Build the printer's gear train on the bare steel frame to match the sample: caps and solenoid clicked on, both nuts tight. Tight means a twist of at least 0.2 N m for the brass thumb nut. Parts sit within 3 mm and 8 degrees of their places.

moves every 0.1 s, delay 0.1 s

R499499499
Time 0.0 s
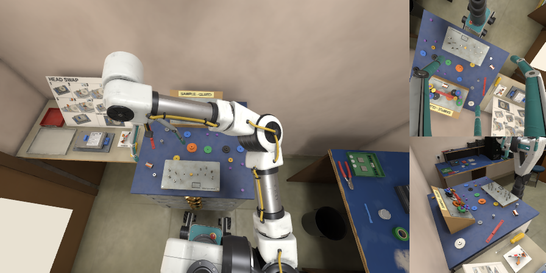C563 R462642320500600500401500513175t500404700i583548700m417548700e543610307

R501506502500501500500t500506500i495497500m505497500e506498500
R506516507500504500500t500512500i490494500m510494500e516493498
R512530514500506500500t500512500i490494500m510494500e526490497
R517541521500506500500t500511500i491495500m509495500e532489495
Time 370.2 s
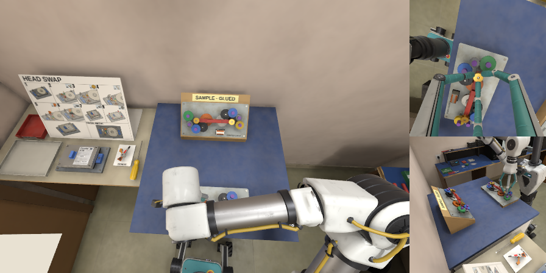C563 R492669268500600500530500596018t500485699i515508699m487509698e582587255

Rt502524491
Rt502524491i459492482
Rt502524491
R499498499500504500500t502524491e503505504
R499498499500507500500t502524491e502507506
R499498499500509500500t502524491i459493482e502508507
R499498499500509499500t502524491m524470484
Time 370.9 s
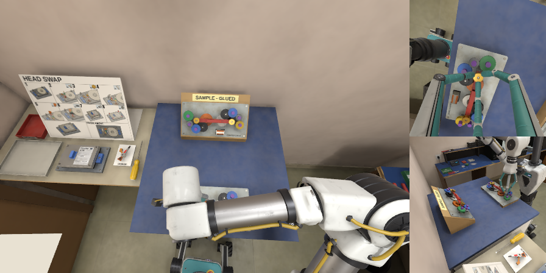C563 R492669269500600500534500594018t500485699i515507699m487509698e582589257

Rt502524491e501504504
R499498499500504500500t502524491
Rt502524491
Rt502524491
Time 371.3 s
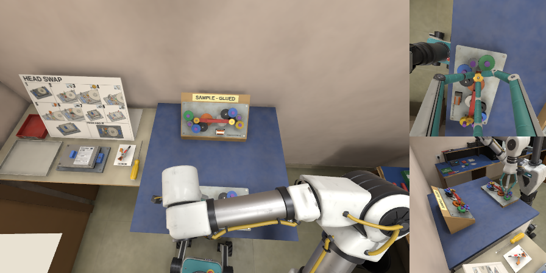C563 R492669269500600500539500592018t500485699i515507699m487509698e583590258

Rt502524491
Rt502524492
R499498499500505500500t502524492i458494482
R499498499500508499500t502524492
R499498499500511499500t502523491i459495482m523470484
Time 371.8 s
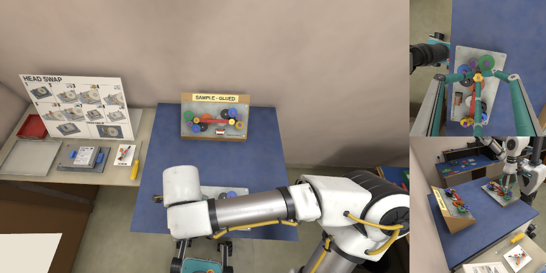C563 R492669269500600500542500591018t500485699i515508699m487509698e582589258

R499498499500510500500t502522492i460495483m521470485
R499498499500508500500t502521492i461496484m520471486
Rt500521491i471482486m521503494
Rt500516494i481484490m515507498
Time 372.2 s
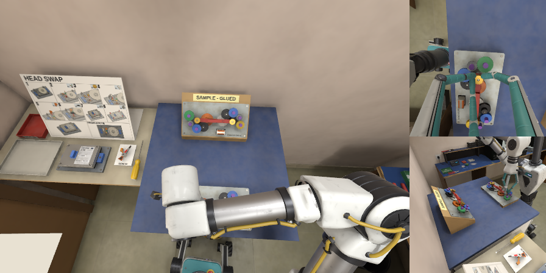C563 R492669269500600500550500586012t500489697i509509698m492489692e583588257

Rt500512496i485487493m511509500
Rt500510497i485492494m509510501
Rt500507498i489495496m505507501
Rt500503499i496498498m502503500
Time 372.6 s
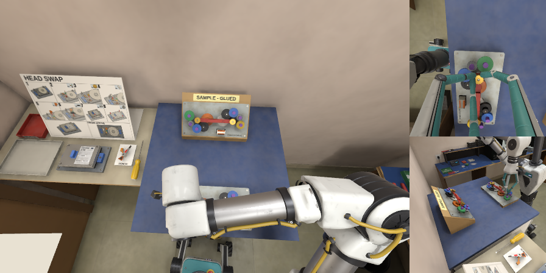C563 R492669269500600500551500586012t500489698i512507699m493489693e583588257

Rt500500499i500500499m500501500
Rt500500499m499501500
Rt500500499i499501499m499502500
Rt500500499i499502499m498503500
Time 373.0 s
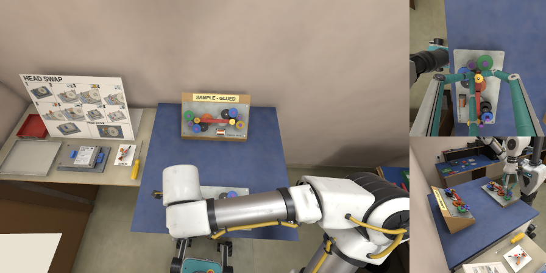C563 R492669269500600500551500586018t500485698i516507699m491489693e583588257

Rt500497500i501504500m495507502
Rt500495501i502505501m490512505
Rt500494502i502504501m490518507
Rm490520506
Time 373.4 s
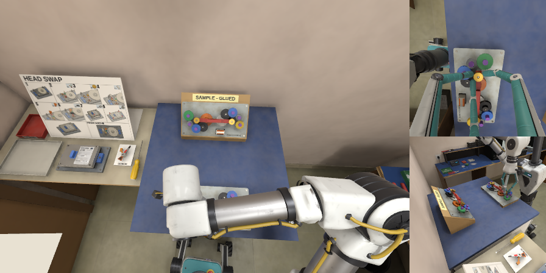C563 R493669269500600500551500586027t500480699i518512699m482501697e582588256

Rt500499500i501500500m498510502
R498498499i500499500m502503500
R498495499
R499489499
